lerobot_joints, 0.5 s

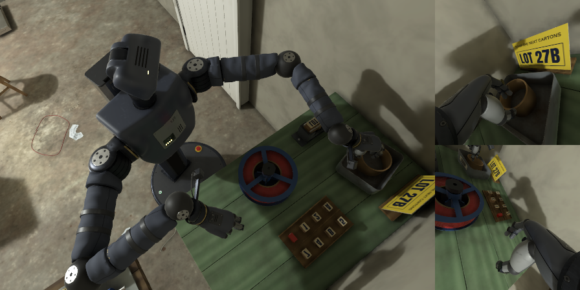R joints 101 52 -80 125 -102 78 -128, 469 -127 199, 0 0 -100, 91 40 0, 62, tips 15 8 124, 24 85 125, 6 85 125, -10 40 66, -21 39 59. L joints 95 44 -102 72 46 -67 80, 729 403 100, 19 15 -97, -75 -62 -24, 30, tips 15 -24 124, 24 -70 126, 7 -69 125, -10 -41 63, -22 -40 57. Torso joints 623. Base. Camera 582 -183 1046, -32 27 -91, 77 63 -9
{"right_j1.pos": 101.1, "right_j2.pos": 51.7, "right_j3.pos": -79.8, "right_j4.pos": 125.0, "right_j5.pos": -102.2, "right_j6.pos": 78.0, "right_j7.pos": -128.1, "right_grip.pos": 65, "right_thumb_x.pos": 14.7, "right_thumb_y.pos": 8.0, "right_thumb_z.pos": 124.1, "right_index_x.pos": 23.7, "right_index_y.pos": 84.7, "right_index_z.pos": 125.3, "right_middle_x.pos": 6.1, "right_middle_y.pos": 85.5, "right_middle_z.pos": 124.9, "right_ring_x.pos": -10.2, "right_ring_y.pos": 40.2, "right_ring_z.pos": 65.9, "right_little_x.pos": -21.4, "right_little_y.pos": 39.4, "right_little_z.pos": 59.3, "left_j1.pos": 95.1, "left_j2.pos": 44.1, "left_j3.pos": -102.3, "left_j4.pos": 71.5, "left_j5.pos": 45.7, "left_j6.pos": -67.1, "left_j7.pos": 80.4, "left_grip.pos": 32, "left_thumb_x.pos": 15.1, "left_thumb_y.pos": -24.3, "left_thumb_z.pos": 124.4, "left_index_x.pos": 23.5, "left_index_y.pos": -69.8, "left_index_z.pos": 125.5, "left_middle_x.pos": 6.8, "left_middle_y.pos": -69.3, "left_middle_z.pos": 124.9, "left_ring_x.pos": -10.2, "left_ring_y.pos": -41.3, "left_ring_z.pos": 62.8, "left_little_x.pos": -22.0, "left_little_y.pos": -40.1, "left_little_z.pos": 56.7, "t1.pos": 622.5, "forward.pos": 0.0, "left.pos": 0.0, "turn_left.pos": 0.0}

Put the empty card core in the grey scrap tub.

{"right_j1.pos": 101.0, "right_j2.pos": 51.7, "right_j3.pos": -79.9, "right_j4.pos": 124.9, "right_j5.pos": -102.3, "right_j6.pos": 78.0, "right_j7.pos": -128.2, "right_grip.pos": 65, "right_thumb_x.pos": 15.5, "right_thumb_y.pos": 7.3, "right_thumb_z.pos": 124.0, "right_index_x.pos": 23.7, "right_index_y.pos": 84.9, "right_index_z.pos": 125.2, "right_middle_x.pos": 6.1, "right_middle_y.pos": 85.6, "right_middle_z.pos": 124.9, "right_ring_x.pos": -10.2, "right_ring_y.pos": 40.1, "right_ring_z.pos": 65.8, "right_little_x.pos": -20.8, "right_little_y.pos": 38.6, "right_little_z.pos": 58.7, "left_j1.pos": 105.3, "left_j2.pos": 50.4, "left_j3.pos": -100.3, "left_j4.pos": 82.6, "left_j5.pos": 50.5, "left_j6.pos": -77.4, "left_j7.pos": 75.7, "left_grip.pos": 32, "left_thumb_x.pos": 15.2, "left_thumb_y.pos": -23.9, "left_thumb_z.pos": 124.4, "left_index_x.pos": 23.5, "left_index_y.pos": -69.9, "left_index_z.pos": 124.9, "left_middle_x.pos": 6.0, "left_middle_y.pos": -69.3, "left_middle_z.pos": 124.9, "left_ring_x.pos": -10.2, "left_ring_y.pos": -40.2, "left_ring_z.pos": 65.5, "left_little_x.pos": -20.9, "left_little_y.pos": -39.6, "left_little_z.pos": 59.0, "t1.pos": 622.5, "forward.pos": 0.1, "left.pos": 0.0, "turn_left.pos": 0.0}
